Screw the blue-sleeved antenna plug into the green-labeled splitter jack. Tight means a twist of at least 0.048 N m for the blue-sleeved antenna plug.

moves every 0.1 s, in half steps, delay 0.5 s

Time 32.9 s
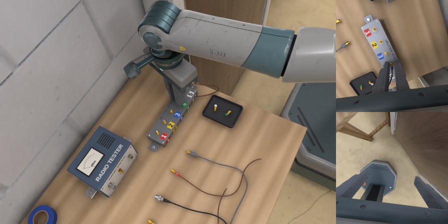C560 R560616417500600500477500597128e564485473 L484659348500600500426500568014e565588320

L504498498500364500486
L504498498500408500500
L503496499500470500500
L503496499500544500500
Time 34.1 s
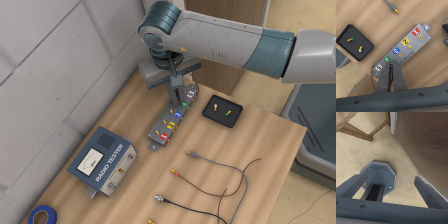C560 R560616417500600500476500597128e564485473 L484659348501600501404501472008e566591321

L503498499499654502500
L503498499500654500500
L503498499500656500500
L503498499502656501500
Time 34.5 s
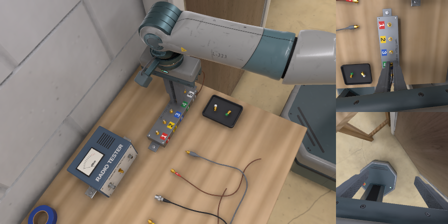C560 R560616417500600500477500597128e564485473 L484659348500600501416499554008e566590320

L503498499502654501500
L503498499501624503500
L503498499501576503510
L503498499499506502506e497494505
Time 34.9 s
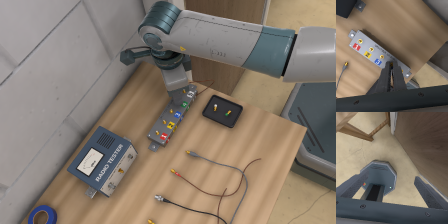C560 R560616417500600500477500597128e564484473 L484659348501600501485500599008e565587320

L503498499500438500500e497494508
L503496499500388500500
L504496501500360500500
L504498501501350498500
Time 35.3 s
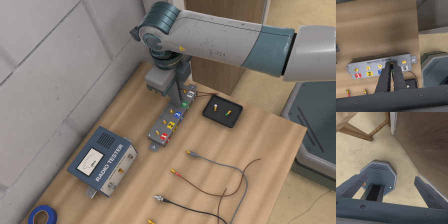C560 R560616417500600500476500597128e564484473 L484659348501600501559499581010e565586320

L504498501501348498500
L504498498499346497500
L506498499498346499500e498506513
L504498501498346499500
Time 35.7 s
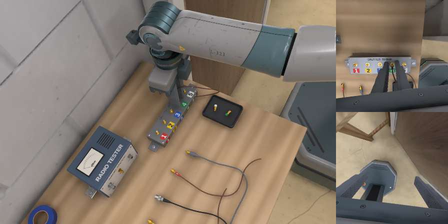C560 R560616417500600500477500597128e564485473 L484659348500600501531499595017e565586319

L504498498498346499500
L503498499500344500500
L503498499500344500500
L503498499500344500500e499506512
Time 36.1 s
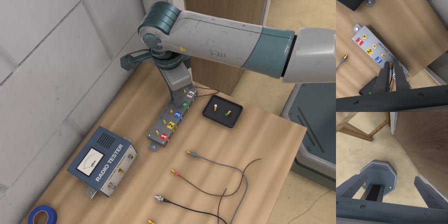C560 R560616417500600500476500597128e564484473 L484659348501600501449500586014e565588320

L503498499500346500500
L504498501500352500486
L504498501500390500500
L504498501500440500500
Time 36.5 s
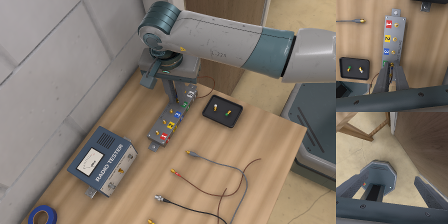C560 R560616417500600500476500597128e564484473 L484659348501600500402501518014e565589321

L503498499500516500500
L503498499500580500500
L503498499500624500500
L503498499501644503500e494484498
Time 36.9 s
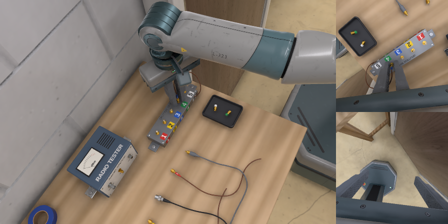C560 R560616417500600500477500597128e564484473 L484659348500600501420501440008e566591322

L503498499501650503500
L503498499502654501500
L503498499502654501500
L503498499500654500500
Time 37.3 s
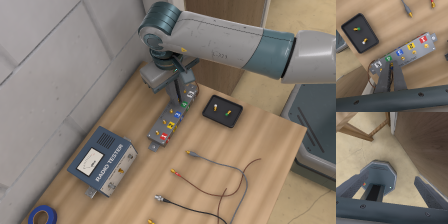C560 R560616417500600500476500597128e564484473 L484659348501600501415501447008e566591322

L503498499501654503500e496484499
L503498499501654503500
L503498499502654501500
L503498499500654500500
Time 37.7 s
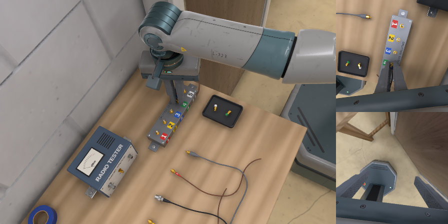C560 R560616417500600500476500597128e564485473 L484659348500600501404500527008e566590321

L503498499499652502500
L503498499501644503500
L503498499501630503500
L504498498502610501500
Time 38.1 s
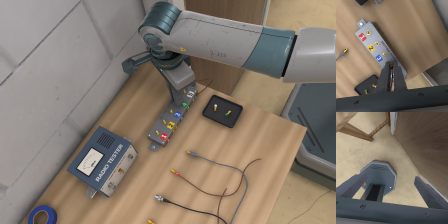C560 R560616417500600500477500597128e564484473 L484659348500600501447499585008e565588320

L504498498500590500500e497488508
L504498498500568500500
L504498498499548502500
hold
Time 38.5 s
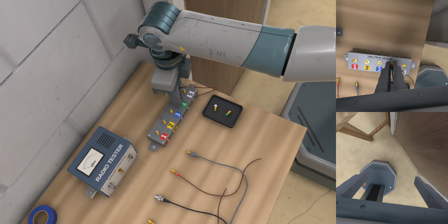C560 R560616417500600500477500597128e564484473 L484659348500600501536499593008e565586320

hold
L503498499500504500500
L503498499500502500500
hold
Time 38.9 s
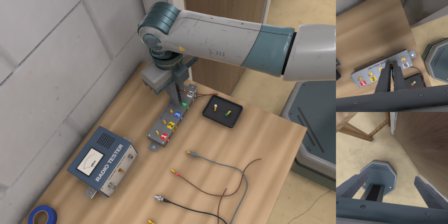C560 R560616417500600500477500597128e564484473 L484659348501600501576499565008e565585319

hold
L504498498500536500500
L504498498500574500500
L504498498500602500500
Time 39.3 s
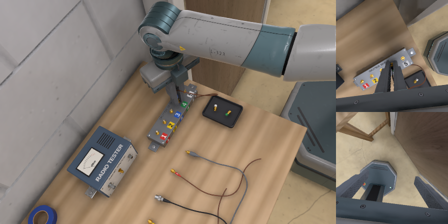C560 R560616417500600500476500597128e564484473 L484659348500600501581499559008e565585319

L504498498501614503500
L504498498501618503500
L504498498502614501500
L504498498500582500500
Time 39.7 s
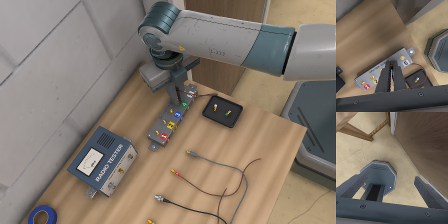C560 R560616417500600500476500597128e564484473 L484659348501600501586499551008e565585319

L503498499500548500500
hold
hold
hold
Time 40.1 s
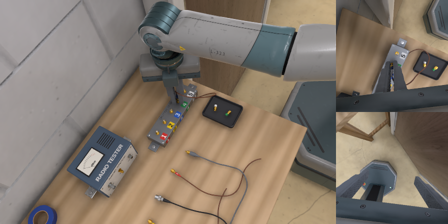C560 R560616417500600500477500597128e564484473 L484659348500600501600500491008e565585319

hold
L504498498500454500510e498494506
L504498498500406500506
L503496499500370500500
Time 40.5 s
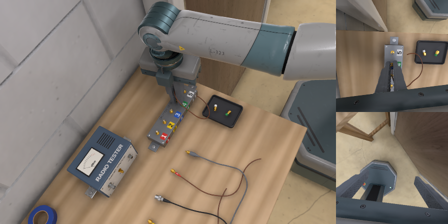C560 R560616417500600500477500597128e564484473 L484659348501600501593500464008e565584319

L503496499500356500500
L504496501498352499500
L504498501498350499500
L504500501499350497500e500504514
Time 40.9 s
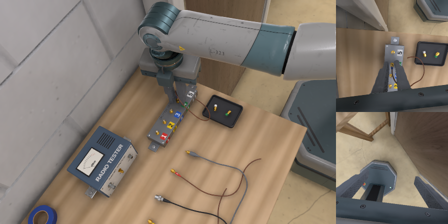C560 R560616417500600500476500597128e564484473 L484659348501600501595500468017e565584319

L503498499500350500486
L503498499500380500500
L503496499500426500500
L503496499500486500500
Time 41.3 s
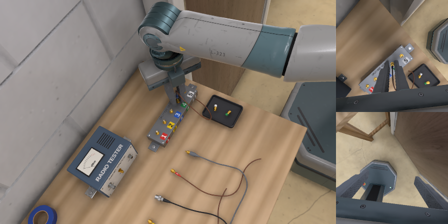C560 R560616417500600500477500597128e564484473 L484659348500600501591500541014e565585319

L503496499500540500500
L503496499500578500500
L503496499500596500500
L504496498501604503500
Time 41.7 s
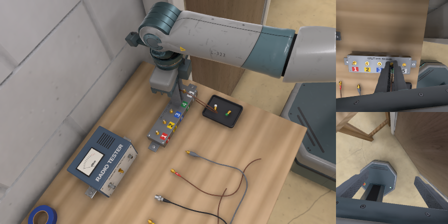C560 R560616417500600500476500597128e564484473 L484659348500600501529499596008e565586319

L504496498501606503500e496492502
L504496498501606503500
L504496498500606500500
L504496498500586500500
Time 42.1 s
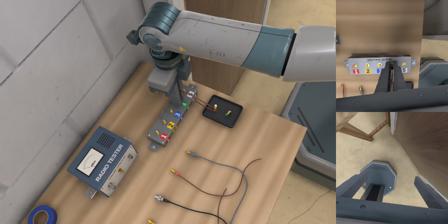C560 R560616417500600500477500597128e564484473 L484659348501600501547499588008e565586320

L503496499500554500500
hold
hold
hold
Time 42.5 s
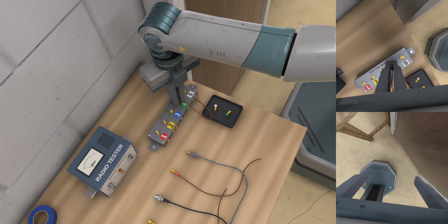C560 R560616417500600500477500597128e564484473 L484659348500600501588499547008e565585319

hold
L504496498499494502510
L504496498500456500506
L504498498500410500500e498500506
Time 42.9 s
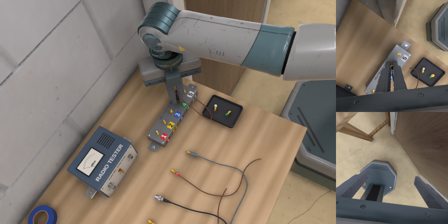C560 R560616417500600500476500597128e564484473 L484659348501600501598499519008e565585319

L504500501500376500500
L504498501500358500500
L504498501500352500500
L504498501501350498500
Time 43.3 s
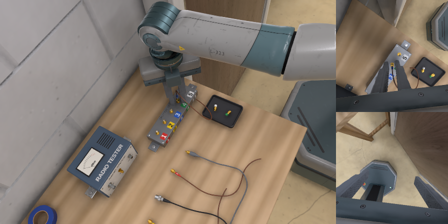C560 R560616417500600500476500597128e564484473 L484659348500600500598499520018e565585319

L503498499499350497500e498504520
L503498499499350497486
L503498499498380499500
L504498498500424500500
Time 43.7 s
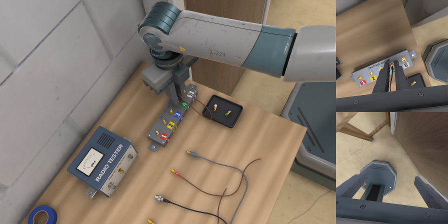C560 R560616417500600500477500597128e564484473 L484659348500600501565499576014e565585319

L506498499500486500500
L504498501500540500500
L504498501500578500500
L504498501500596500500e498486506
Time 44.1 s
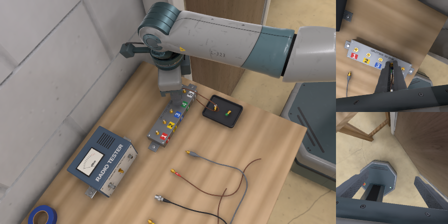C560 R560616417500600500477500597128e564484473 L484659348501600501489499599008e565587320

L503498499502604501500
L504498498502606501500
L504498498502606501500
L504498498501606503500
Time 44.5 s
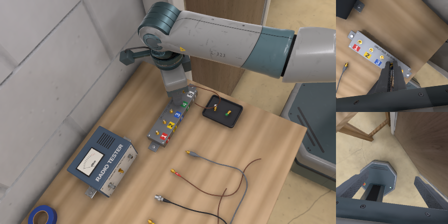C560 R560616417500600500477500597128e564484473 L484659348501600501481499598008e565587320

L504498498499586502500
L503498499499556502500
hold
hold
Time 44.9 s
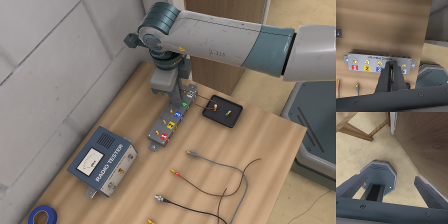C560 R560616417500600500476500597128e564485473 L484659348501600501537499593008e565586320

hold
hold
L503498499500500500518
hold
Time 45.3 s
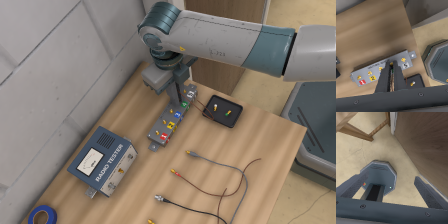C560 R560616417500600500477500597128e564485473 L484659348500600501573499569008e565586319

L503496499
hold
hold
L506484499
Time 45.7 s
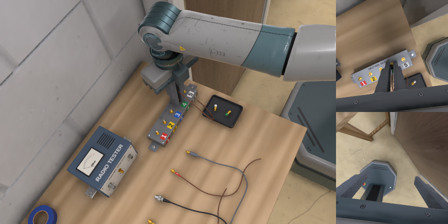C560 R560616417500600500476500597128e564485473 L484659348500600501574499567008e565585319

L504468498
L504438498
L503408499
L503386499
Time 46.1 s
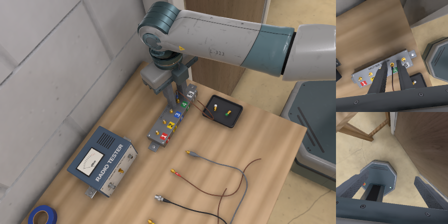C560 R560616417500600500477500597128e564485473 L484659348501600501574499567026e565585320

L503378499e492430494
L504390498
L504414498
L506444499
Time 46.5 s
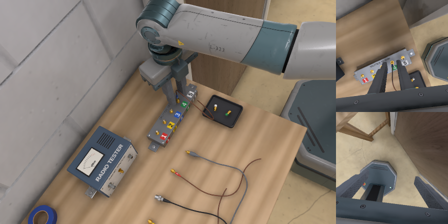C560 R560616417500600500476500597128e564485473 L484654348500600500574499567026e565584318

L504468501
hold
hold
hold
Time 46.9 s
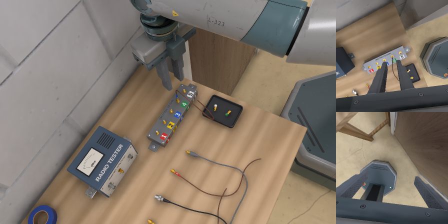C560 R560616417500600500476500597128e564485473 L484636348500600500574500567026e564574316

hold
hold
hold
hold
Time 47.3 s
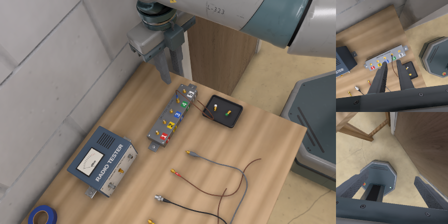C560 R560616417500600500476500597128e564485473 L484631348500600501574499567026e563570315

hold
hold
hold
hold
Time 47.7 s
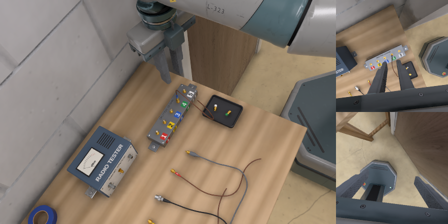C560 R560616417500600500477500597128e564485473 L484630348501600501574499567026e563570315

hold
hold
hold
hold
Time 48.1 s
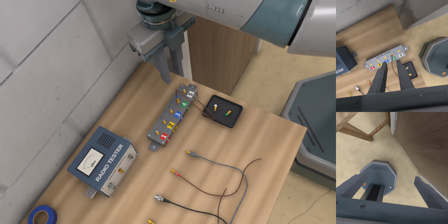C560 R560616417500600500476500597128e564485473 L484630348501600501574499567026e563570315

done
